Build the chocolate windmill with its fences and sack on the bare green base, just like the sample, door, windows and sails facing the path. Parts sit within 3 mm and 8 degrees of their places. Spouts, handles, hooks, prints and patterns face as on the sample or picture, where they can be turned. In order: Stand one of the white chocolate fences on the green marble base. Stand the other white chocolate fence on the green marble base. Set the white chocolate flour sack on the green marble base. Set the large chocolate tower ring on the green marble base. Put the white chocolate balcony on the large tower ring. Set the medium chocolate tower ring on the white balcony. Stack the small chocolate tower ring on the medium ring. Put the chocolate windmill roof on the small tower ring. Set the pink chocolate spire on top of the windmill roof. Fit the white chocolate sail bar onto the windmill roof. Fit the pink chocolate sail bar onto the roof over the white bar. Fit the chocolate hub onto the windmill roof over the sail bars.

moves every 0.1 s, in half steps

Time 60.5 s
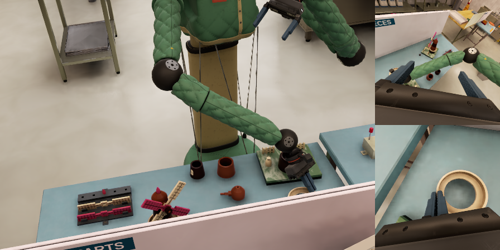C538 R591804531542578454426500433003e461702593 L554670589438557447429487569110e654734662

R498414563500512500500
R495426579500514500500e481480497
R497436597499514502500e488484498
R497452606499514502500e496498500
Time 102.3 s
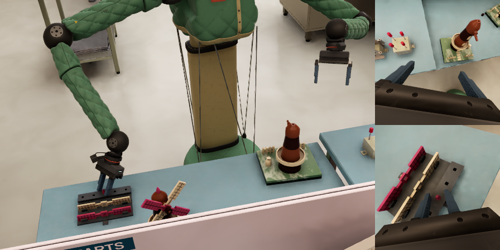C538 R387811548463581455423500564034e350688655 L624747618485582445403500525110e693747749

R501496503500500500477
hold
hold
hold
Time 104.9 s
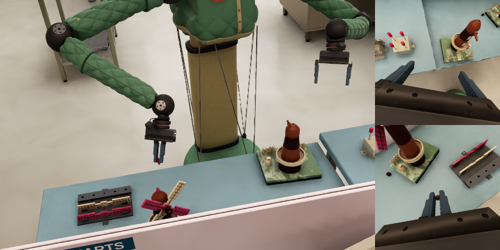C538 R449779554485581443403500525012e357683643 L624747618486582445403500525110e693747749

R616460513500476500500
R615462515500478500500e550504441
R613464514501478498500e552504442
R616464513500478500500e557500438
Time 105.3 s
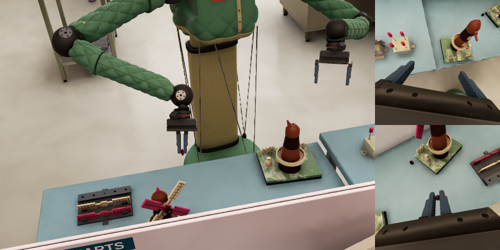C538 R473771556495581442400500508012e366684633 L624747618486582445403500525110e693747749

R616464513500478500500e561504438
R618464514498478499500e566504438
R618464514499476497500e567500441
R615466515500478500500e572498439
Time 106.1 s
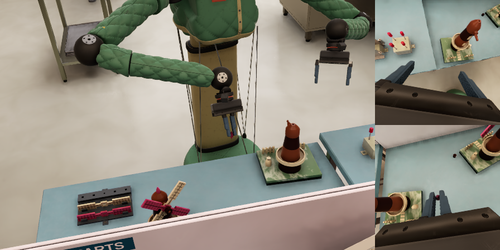C538 R522759562513581443403499476012e393683611 L624747618485582445403500525110e693747749

R617470516500478500500e588494448
R613472514500478500500e589500453
R615474515501478498500e587498457
R614478517501478498500e595496459
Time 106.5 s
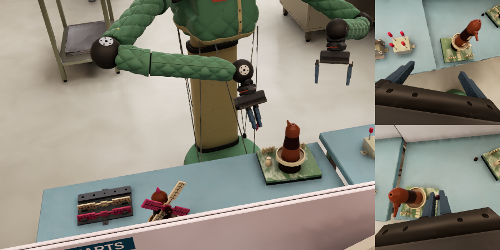C538 R546753565522581446408500461012e410681601 L625747618485582445403500525110e693747749

R615480515498476499500e594496462
R610482515498478499500e591500467
R603488515500480500500e590506472
R586492513500484500500e580504478
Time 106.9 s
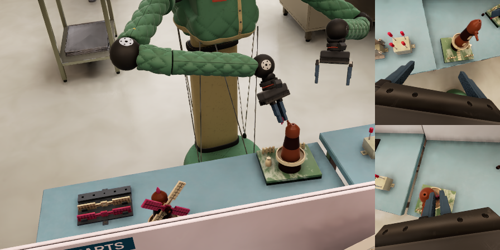C538 R570751568530581450415499447012e429680594 L625747618485582445403500525110e693747749

R559496509499488497500e555506487
R533498507499492497500
R511498504
hold
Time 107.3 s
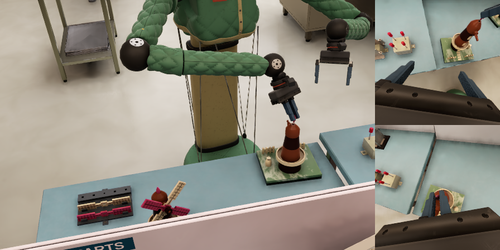C538 R579751569534581452418500442012e436681593 L625747618485582445403500525110e693747749

hold
hold
hold
hold
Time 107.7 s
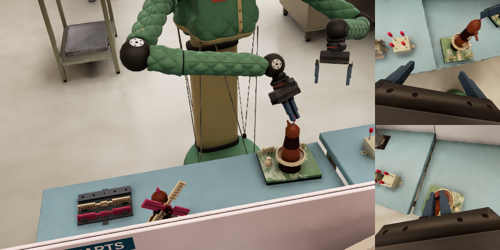C538 R579751569534581452418500442012e436681593 L625747618485582445403500525110e693747749

hold
R493498501
hold
hold
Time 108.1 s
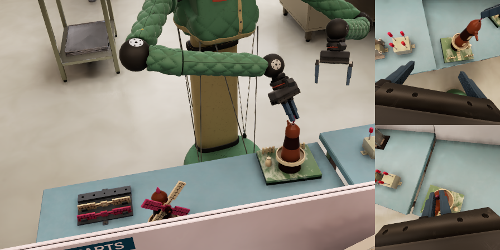C538 R578751569534581452418500442012e435681593 L625747618485582445403500525110e693747749

hold
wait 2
R496500503
R497504501
R496510500
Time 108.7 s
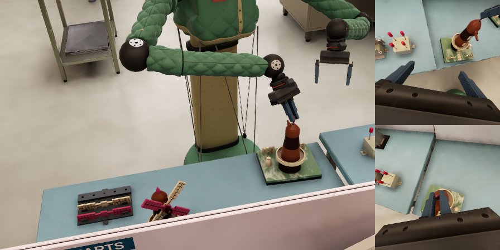C538 R578751569534581452418500442012e435681593 L625747618485582445403500525110e693747749

R497514501
R496516503
R496512503
R497506501
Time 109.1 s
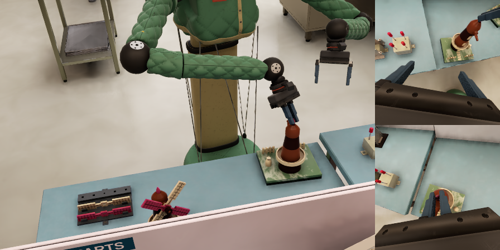C538 R578755569534581452418500442012e436684593 L625747618485582445403500525110e693747749

R497502501
hold
hold
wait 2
R497498501500500500516
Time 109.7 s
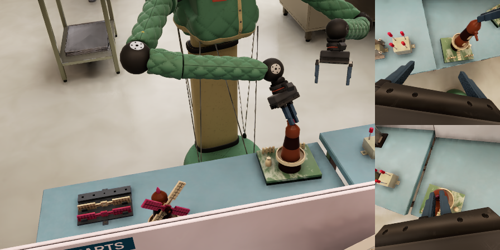C538 R578755569534581452418500442012e436684593 L625747618485582445403500525110e693747749

hold
hold
hold
hold
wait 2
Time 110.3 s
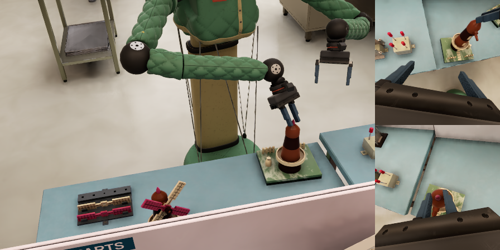C538 R578755568534581452418500442028e436684593 L625747618485582445403500525110e693747749

R494482506
R488468509e501480498
R475460509500506500500e491474500
R458462507500512500500e475484504
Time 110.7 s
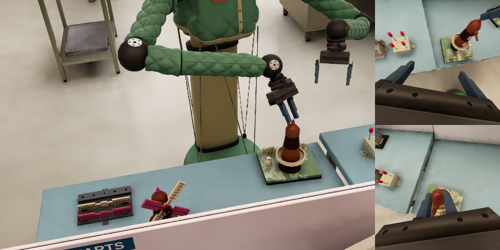C538 R576751569533581451417500444028e433680593 L625747618485582445403500525110e693747749

R430476498499520502500e460496510
R406490489499528502500e446502516
R389504483500534500500e438508521
R382510479498538499500e432512524
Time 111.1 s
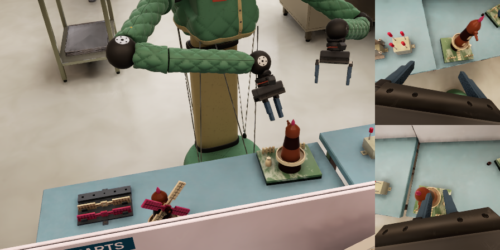C538 R558748567523581446408499460028e421679597 L624747618485582445403500525110e693747749

R378516477497538501500e436514526
R378520477499540502500e437514527
R382520479499540502500e442514527
R383524480499538502500e444514528
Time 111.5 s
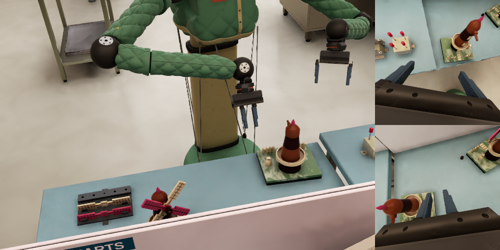C538 R534752562507580441401499487028e407681603 L624747618485582445403500525110e693747750

R380526478499538502500e444516531
R379526475497538501500e446514532
R380526478497540501500e451512530
R382528479499540502500e454512530
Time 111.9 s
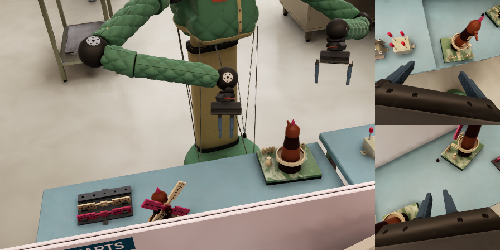C538 R509758557490579440401498514028e394684610 L624747618485582445403500525110e693747750

R382528479499540502500e459514530
R383530480499538502500e464514528
R385530481497538501500e464512528
R385532481497538501500e467512527
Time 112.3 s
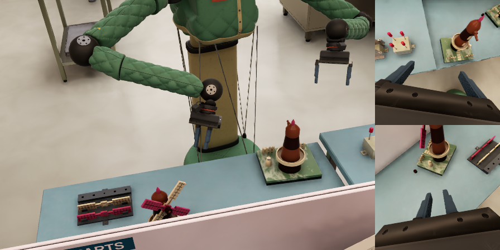C538 R485765552473579445409498541028e383686617 L624747618485582445403500525110e693747750

R386532479497538501500e473512524
R385532481499538502500e473512524
R385534481499540502500e477512522
R387534482499540502500e481512519
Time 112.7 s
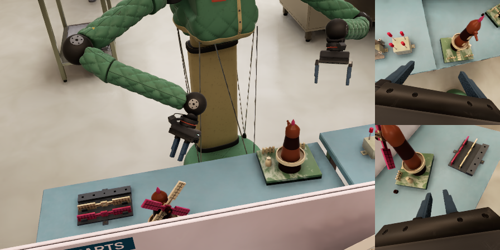C538 R461772547458578453424498565028e376687624 L624747618485582445403500525110e693747749

R390534484497538501500e484510516
R387536482497538501500
R389538483497538501500
R390540484500540500500
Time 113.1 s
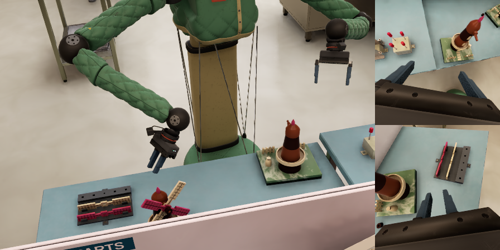C538 R438781543447578466444499583028e371689629 L624747618485582445403500525110e693747749

R392540485500540500500
R395540484499538502500e505516498
R398542486497536501500e506514497
R409542487497534501500e511516492
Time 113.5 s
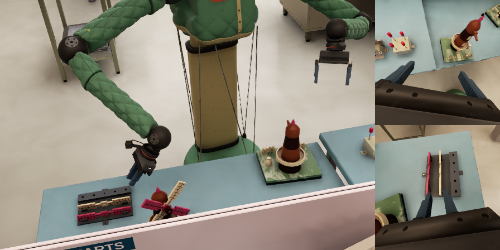C538 R416790539439577481469499595028e369692631 L624747618486582445403500525110e693747749

R427536492497528501500
R448526495499520502500
R474510497500510500500
hold
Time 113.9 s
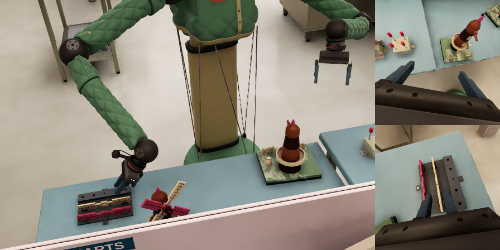C538 R404797537437577490484499599028e370694631 L624747618486582445403500525110e693747749

hold
R503496504499500502500
hold
hold
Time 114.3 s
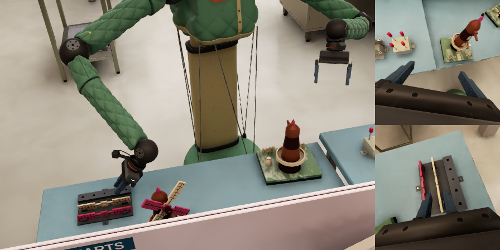C538 R404796537437577490484500599028e370694631 L624747618485582445403500525110e693747749

hold
hold
R503494504
R505494503
hold
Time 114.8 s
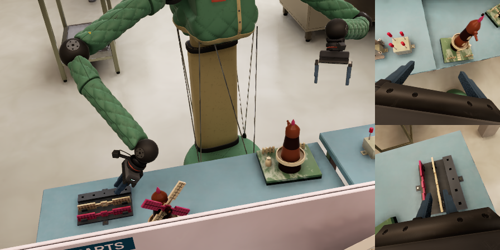C538 R405796537437577490484500599028e370694631 L624747618486582445403500525110e693747749

hold
hold
R496510503
R493524501
R487540500
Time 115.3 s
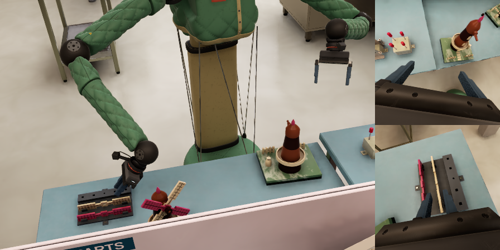C538 R404799537437577490484500599028e371696631 L624747618486582445403500525110e693747749

R483548498498500499500
R482550499
R484542500
R488528500
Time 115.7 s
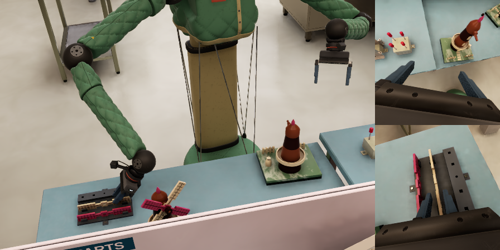C538 R400810536437577490485500599028e373700630 L624747618486582445403500525110e693747749

R495518502
R499504502
hold
hold
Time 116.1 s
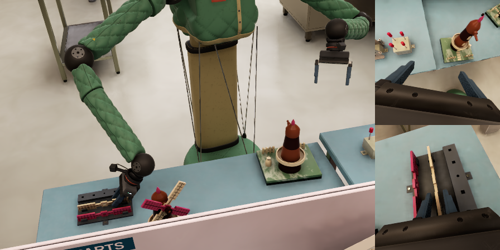C538 R399812536437577490484500599028e373701630 L624747618485582445403500525110e693747749

R501496503500500500480
hold
hold
hold
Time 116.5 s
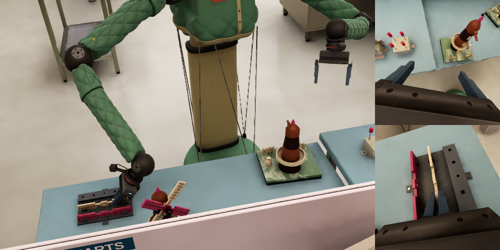C538 R399813536437577490484500599006e373701630 L624747618486582445403500525110e693747749

R502494501500500500497
R502496501
hold
R501496503500500500508
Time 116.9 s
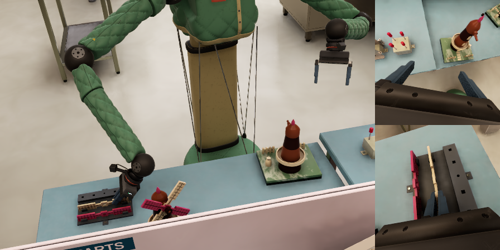C538 R400813536437577490484500599005e373701630 L624747618485582445403500525110e693747749

hold
hold
hold
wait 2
R501488503
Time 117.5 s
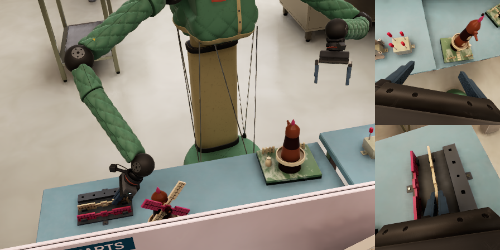C538 R399812536437577490484500599006e373701630 L624747618485582445403500525110e693747749

R501480503
R503472504e503488495
R506468506500498500500
R513464514504492502500
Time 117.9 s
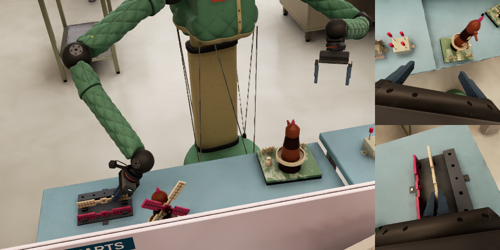C538 R400807537437577489483500599006e372699630 L624747618486582445403500525110e693747749

R523462524506484501500
R538460534511476501500
R552458542513468500500
R562462545515464501500
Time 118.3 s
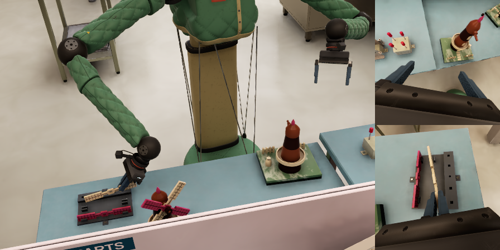C538 R408800544439578484465492593006e368695634 L624747618485582445403500525110e693747749

R565464544515464501500
R570468543516462504500e505486491
R570470543516464504500
R573470542515464501500
